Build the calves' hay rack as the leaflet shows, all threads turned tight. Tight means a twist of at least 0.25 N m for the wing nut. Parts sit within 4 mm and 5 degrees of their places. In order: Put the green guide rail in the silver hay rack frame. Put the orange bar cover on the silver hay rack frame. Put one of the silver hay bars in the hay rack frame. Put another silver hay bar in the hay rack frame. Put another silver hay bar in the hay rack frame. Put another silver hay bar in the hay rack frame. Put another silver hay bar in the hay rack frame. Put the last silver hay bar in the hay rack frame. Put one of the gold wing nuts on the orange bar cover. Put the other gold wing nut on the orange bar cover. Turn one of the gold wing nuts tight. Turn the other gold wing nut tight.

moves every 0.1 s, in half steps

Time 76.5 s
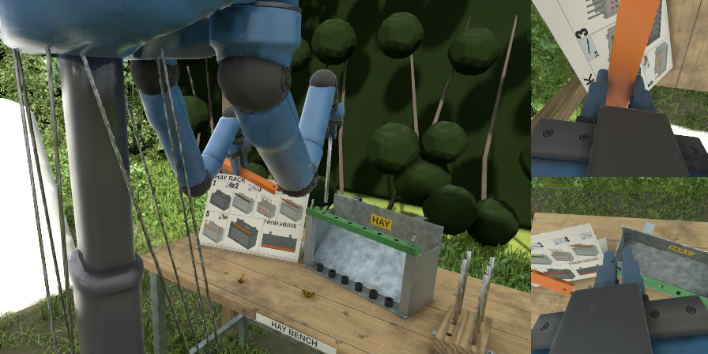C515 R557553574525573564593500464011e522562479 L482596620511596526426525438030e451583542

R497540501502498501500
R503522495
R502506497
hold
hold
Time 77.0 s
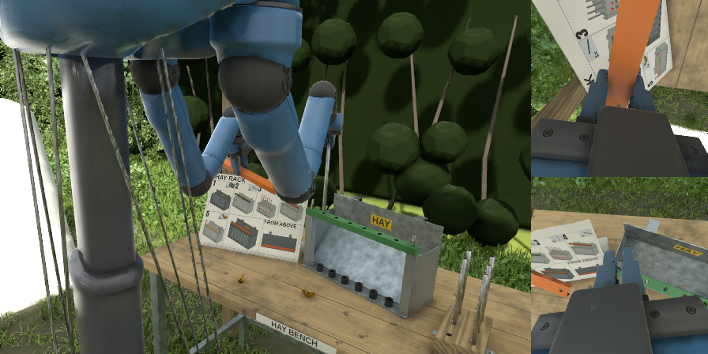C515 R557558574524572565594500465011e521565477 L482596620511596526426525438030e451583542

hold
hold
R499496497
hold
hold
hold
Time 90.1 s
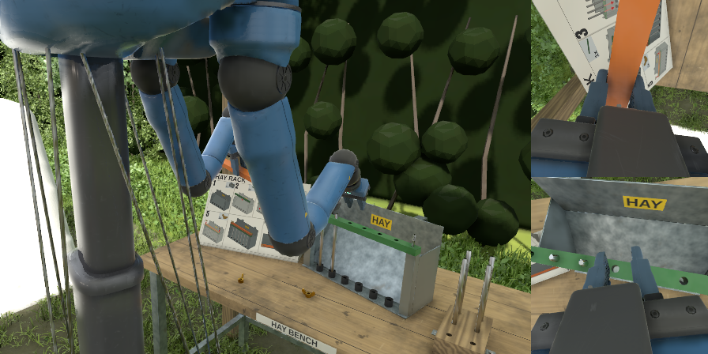C515 R581602547537572559584501446030e518585449 L482596620511596526426525438030e451583542

R585498398501524498500
R584500397501526498500
R584498397500526500500
R584498397498524499500
R584498397498524499500
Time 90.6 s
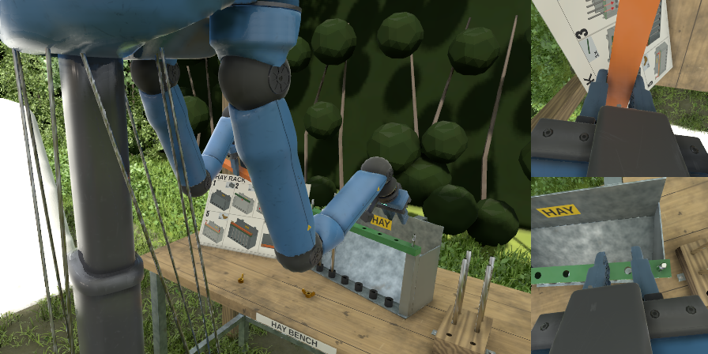C515 R604602518550571549570500428030e521588438 L482596620511596526426525438030e451583542

R584498397500526500500
R584498397500526500500
R584498397498526499500
R583500398498524499500
R575510408499522497500
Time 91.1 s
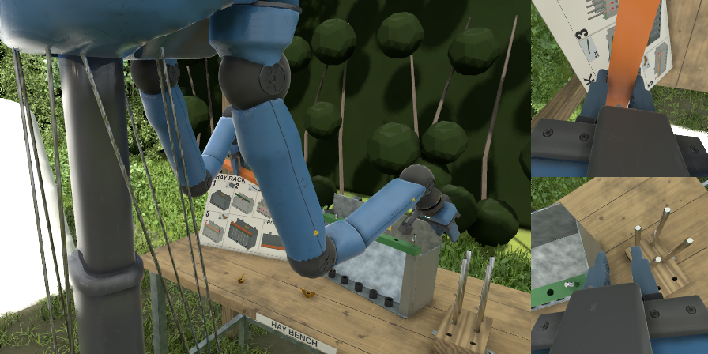C515 R626602493559571537553500415030e527587432 L482596620511596526426525438030e451583542

R563522422501520498500
R537538452500512500500
R512548484
R499544497
R497528501500500500470
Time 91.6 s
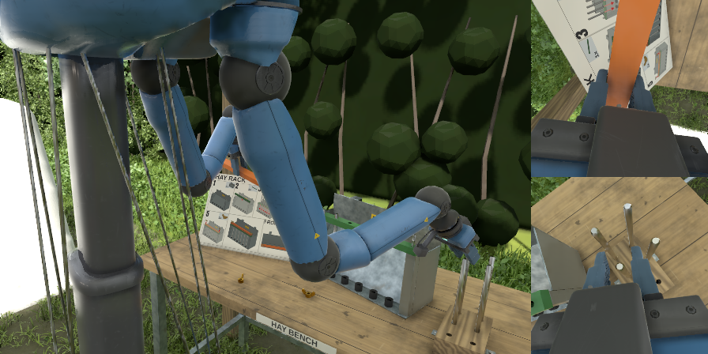C515 R635612482563571531545500411030e528588429 L482596620511596526426525438030e451583542

R497514501
hold
hold
hold
hold
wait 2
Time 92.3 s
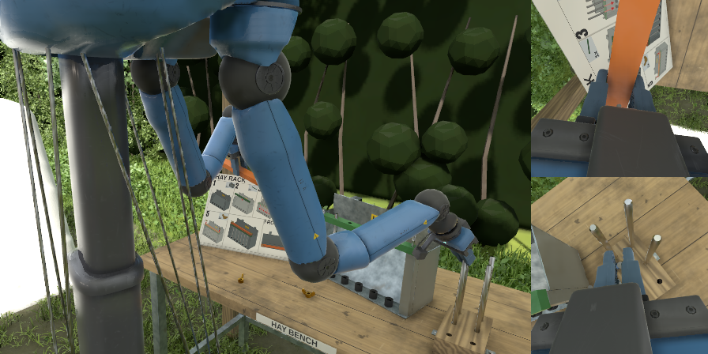C515 R635614482563571531545500411011e528588429 L482596620511596526426525438030e451583542

R501482498
R501462498
R500442500
R497424501
R496400507
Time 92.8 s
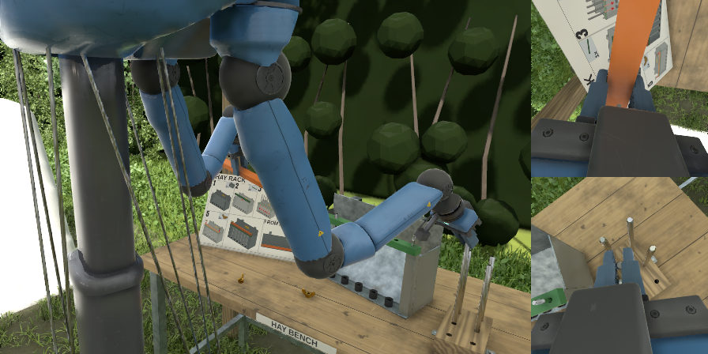C515 R634599482562572531545500411011e530587430 L482596620511596526426525438030e451583542

R494384517501498498500
R489380536500492500500
R481382552500488500500
R474386564500488500500
R468390570500486500500
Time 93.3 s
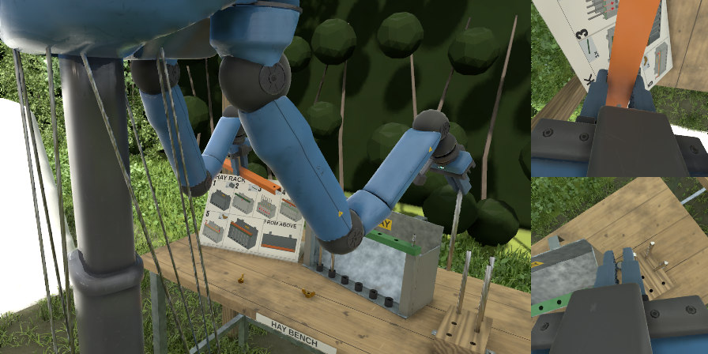C515 R629567495560572536552500415011e542578440 L482596620511596526426525438030e451583542

R458396575500484500500
R449408581500482500500
R436426590501480498500
R424448594501478498500
R414470595500476500500
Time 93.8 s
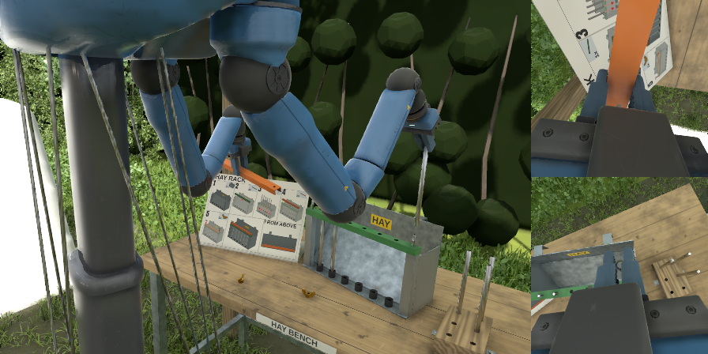C515 R612547519552571547567500426011e545568456 L482596620511596526426525438030e451583542

R409486596500476500500
R404498596500476500500
R401500594500474500500
R400498588499474502500
R402502580499476502500
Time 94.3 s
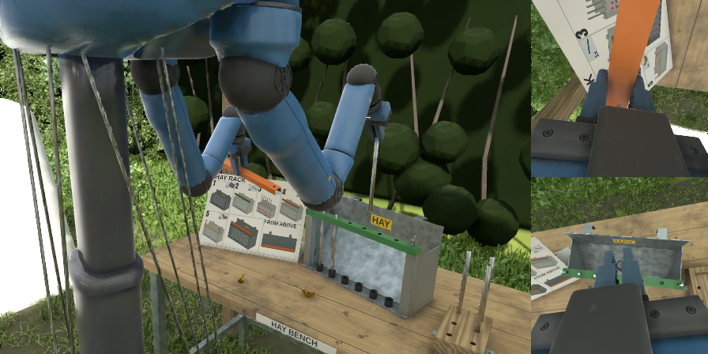C515 R585547545539572557583499444011e535566468 L482596620511596526426525438030e451583542

R422524560502480501500
R449548536502486501500
R477550514
R494538501
R502520497
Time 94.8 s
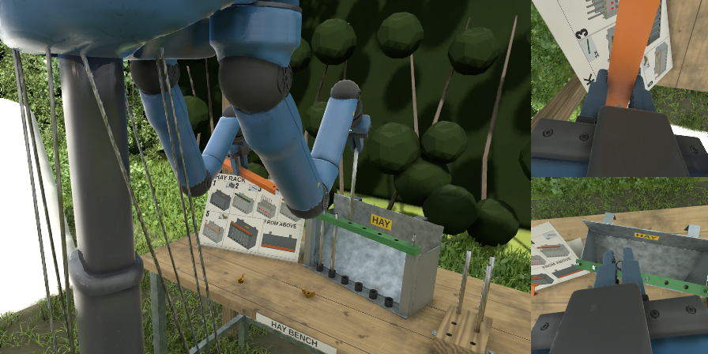C515 R575557553534572560587500451011e528570467 L482596620511596526426525438030e451583542

hold
R498498499
hold
hold
hold
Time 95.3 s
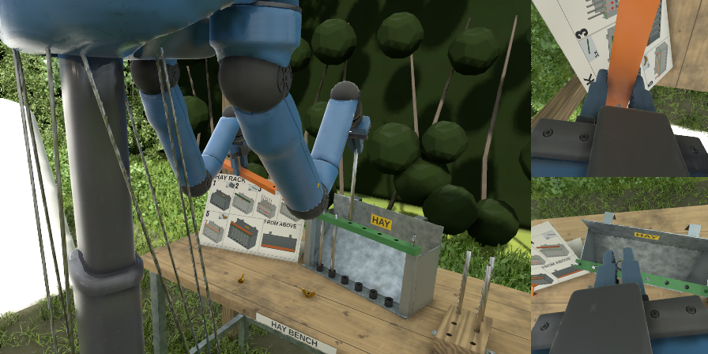C515 R575558553534572560587500451011e527571467 L482596620511596526426525438030e451583542

R501508498
R501518498
R499526497
R498534499
R498550499
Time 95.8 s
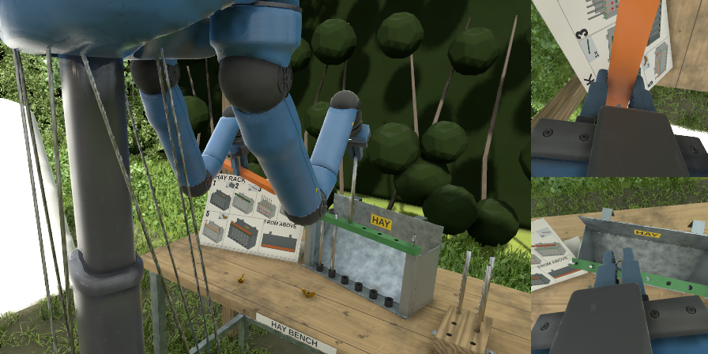C515 R576565553534572560587500451011e526573464 L482596620511596526426525438030e451583542

R499568497
R500578496
R499582497
R499582497
R499582497
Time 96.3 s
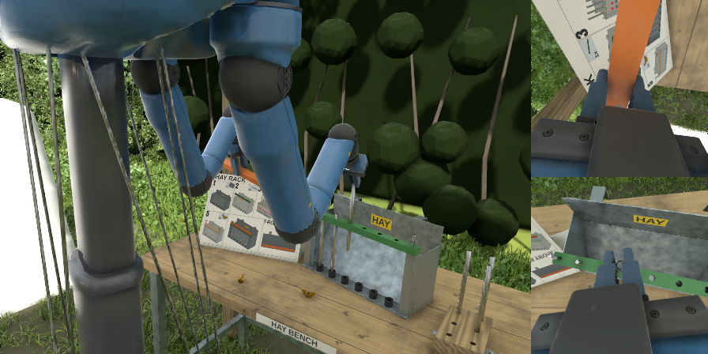C515 R576585553534572560587500451011e521580456 L482596620511596526426525438030e451583542

R499582497
R498580499
R498574499
R499564497
R499548497
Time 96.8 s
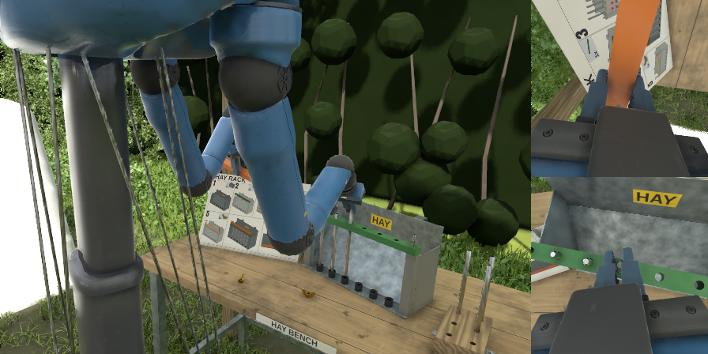C515 R576608552534572560587500451011e518584450 L482596620511596526426525438030e451583542

R499536497
R499530497
R499526497501500498519
R498516499
hold
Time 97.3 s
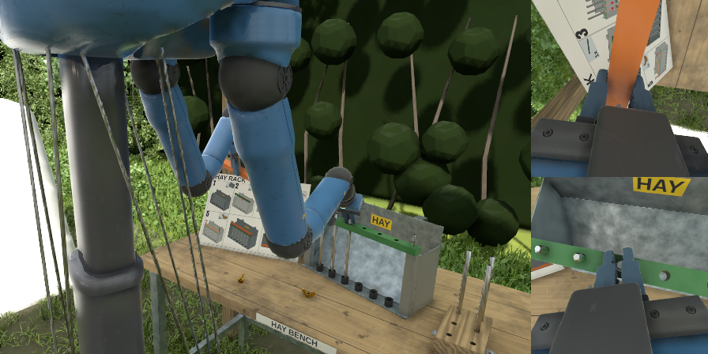C515 R575615552534572561587500451011e517585448 L482596620511596526426525438030e451583542

hold
hold
hold
hold
hold
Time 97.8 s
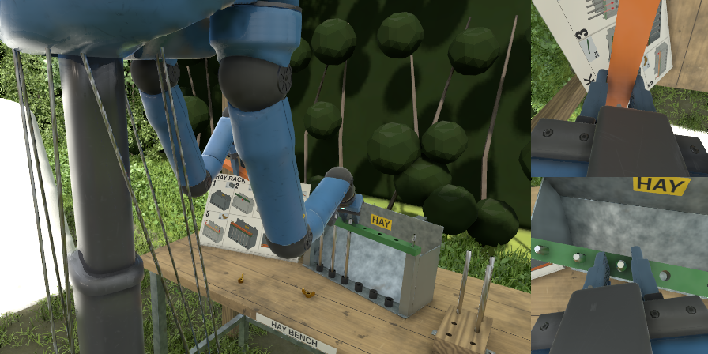C515 R575615552534572561587500451030e517585448 L482596620511596526426525438030e451583542

hold
hold
R501482498
R503464495
R514446481500504500500
R531438463500508500500
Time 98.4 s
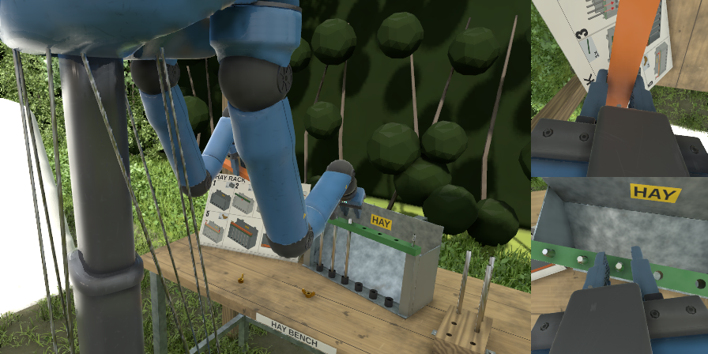C515 R577608551535572560586500450030e517585448 L482596620511596526426525438030e451583542

R557456436500516500500
R579482412500522500500
R589496400500524500500
R589498400500524500500
R589500400500524500500
